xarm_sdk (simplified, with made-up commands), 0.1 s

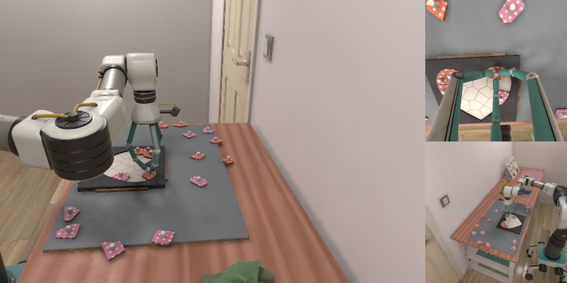R 556 -87 47, 2 -2 -100, -68 -73 0, 14, tips 0 -13 199, 12 7 199, -12 6 199. Base. Camera 456 -969 535, 29 86 -42, 95 -30 4
arm.set_servo_cartesian([556.2, -86.7, 47.3, 180.0, -1.4, -42.8])
arm.set_gripper_position(69)
arm.move_thumb(0.0, -12.9, 199.0)
arm.move_index(11.6, 6.8, 199.0)
arm.move_middle(-12.4, 6.5, 199.2)
base.move(0.0, 0.0, 0.0)

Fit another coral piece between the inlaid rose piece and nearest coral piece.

arm.set_servo_cartesian([562.1, -67.2, 81.1, 179.9, -1.4, -42.7])
arm.set_gripper_position(188)
arm.move_thumb(0.0, -26.9, 199.0)
arm.move_index(23.6, 13.8, 199.0)
arm.move_middle(-24.4, 13.5, 199.1)
